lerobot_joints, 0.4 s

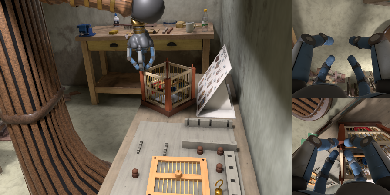R joints 7 77 -102 112 73 -84 106, 442 151 233, 0 0 -100, 100 1 0, 28, tips 0 -23 179, 24 0 179, 0 24 179, -24 0 179. L joints 40 67 93 54 -73 -74 36, 367 940 105, 0 0 -100, 67 -74 -1, 60, tips 0 40 179, 39 0 179, 0 -40 179, -40 0 179. Torso joints 488. Camera 583 -1123 673, -9 89 -44, 100 7 -7
{"right_j1.pos": 7.2, "right_j2.pos": 77.1, "right_j3.pos": -102.5, "right_j4.pos": 111.5, "right_j5.pos": 72.9, "right_j6.pos": -83.5, "right_j7.pos": 106.2, "right_grip.pos": 14, "right_thumb_x.pos": 0.0, "right_thumb_y.pos": -23.3, "right_thumb_z.pos": 178.7, "right_index_x.pos": 23.7, "right_index_y.pos": -0.1, "right_index_z.pos": 178.9, "right_middle_x.pos": 0.2, "right_middle_y.pos": 24.1, "right_middle_z.pos": 178.7, "right_ring_x.pos": -24.0, "right_ring_y.pos": 0.0, "right_ring_z.pos": 178.6, "left_j1.pos": 40.0, "left_j2.pos": 67.5, "left_j3.pos": 92.9, "left_j4.pos": 53.7, "left_j5.pos": -73.0, "left_j6.pos": -74.2, "left_j7.pos": 35.5, "left_grip.pos": 31, "left_thumb_x.pos": 0.0, "left_thumb_y.pos": 40.0, "left_thumb_z.pos": 179.1, "left_index_x.pos": 39.3, "left_index_y.pos": 0.2, "left_index_z.pos": 178.8, "left_middle_x.pos": 0.0, "left_middle_y.pos": -39.6, "left_middle_z.pos": 178.8, "left_ring_x.pos": -39.8, "left_ring_y.pos": 0.0, "left_ring_z.pos": 178.8, "t1.pos": 488.0}

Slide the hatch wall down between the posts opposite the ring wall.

{"right_j1.pos": 7.1, "right_j2.pos": 77.0, "right_j3.pos": -102.9, "right_j4.pos": 111.2, "right_j5.pos": 72.7, "right_j6.pos": -83.1, "right_j7.pos": 106.1, "right_grip.pos": 14, "right_thumb_x.pos": 0.0, "right_thumb_y.pos": -23.4, "right_thumb_z.pos": 178.8, "right_index_x.pos": 23.3, "right_index_y.pos": 0.3, "right_index_z.pos": 178.1, "right_middle_x.pos": 0.3, "right_middle_y.pos": 24.0, "right_middle_z.pos": 178.8, "right_ring_x.pos": -23.9, "right_ring_y.pos": -0.1, "right_ring_z.pos": 178.6, "left_j1.pos": 39.9, "left_j2.pos": 67.5, "left_j3.pos": 92.9, "left_j4.pos": 54.0, "left_j5.pos": -72.9, "left_j6.pos": -74.3, "left_j7.pos": 35.4, "left_grip.pos": 31, "left_thumb_x.pos": 0.0, "left_thumb_y.pos": 39.9, "left_thumb_z.pos": 179.0, "left_index_x.pos": 39.1, "left_index_y.pos": 0.0, "left_index_z.pos": 179.2, "left_middle_x.pos": 0.3, "left_middle_y.pos": -40.4, "left_middle_z.pos": 179.1, "left_ring_x.pos": -40.3, "left_ring_y.pos": 0.0, "left_ring_z.pos": 179.0, "t1.pos": 487.6}
